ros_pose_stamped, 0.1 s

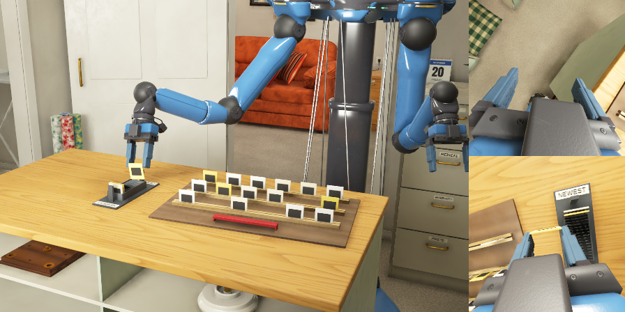R 600 -557 116, 44 7 -90, -10 -99 -13, 49. L 411 343 147, 45 17 -88, 36 -93 0, 94. Base. Camera 1998 205 629, -91 -29 -30, -31 95 1
right_pose: {position: {x: 0.6002, y: -0.5574, z: 0.1156}, orientation: {x: -0.971, y: 0.064, z: -0.222, w: 0.053}}
right_gripper: {position: 0.0492}
left_pose: {position: {x: 0.4111, y: 0.3432, z: 0.1467}, orientation: {x: -0.953, y: -0.176, z: -0.242, w: 0.044}}
left_gripper: {position: 0.0940}
base: {forward: 0.0000, left: 0.0000, turn_left: 0.000}

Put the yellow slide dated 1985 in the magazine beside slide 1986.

right_pose: {position: {x: 0.6072, y: -0.5970, z: 0.1140}, orientation: {x: -0.971, y: 0.066, z: -0.223, w: 0.050}}
right_gripper: {position: 0.0443}
left_pose: {position: {x: 0.4110, y: 0.3433, z: 0.1467}, orientation: {x: -0.953, y: -0.176, z: -0.242, w: 0.044}}
base: {forward: 0.0002, left: -0.0001, turn_left: 0.000}
